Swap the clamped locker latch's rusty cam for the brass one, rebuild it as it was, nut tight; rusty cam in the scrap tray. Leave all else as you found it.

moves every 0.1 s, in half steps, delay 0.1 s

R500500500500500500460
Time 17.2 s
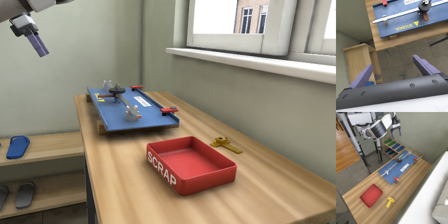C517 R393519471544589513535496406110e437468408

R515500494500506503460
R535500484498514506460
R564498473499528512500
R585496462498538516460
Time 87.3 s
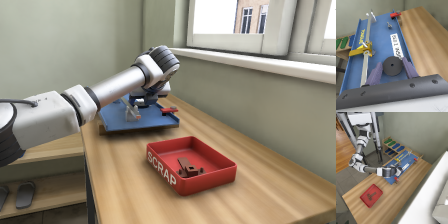C517 R480550440470562572592500538053e432537341

R500500500500500500490
R500500500500500500490
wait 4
R499476502
R493450502
R473424512
R450418519
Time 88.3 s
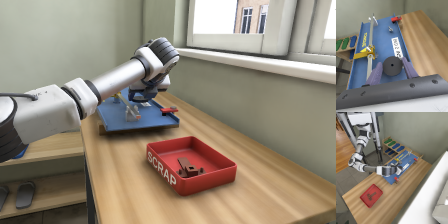C517 R479544441470562572592500538053e433535341

R425426528500498500500
R414448532
R427480529
R449508521
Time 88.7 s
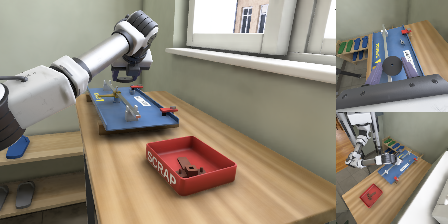C517 R463531447470563572592499539053e433530338

R475522509
R492522504
R500514500
hold
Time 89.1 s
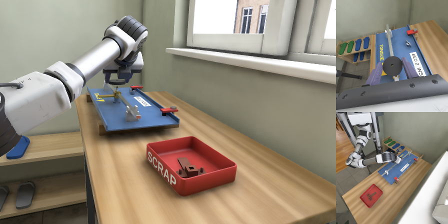C517 R460534448470562572592500539053e432533337

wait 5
R500502500
R500506500
R500510500
R500512500
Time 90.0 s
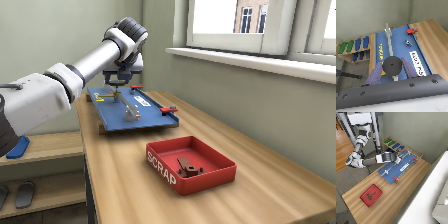C517 R460535448470562572592500539053e431533337

R500512500
R500512500
R500508500
hold
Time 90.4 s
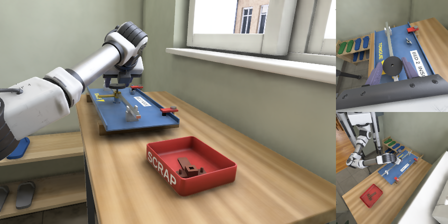C517 R460537448470562572592500539053e431535337

hold
R500506500
R501512498
R501516498
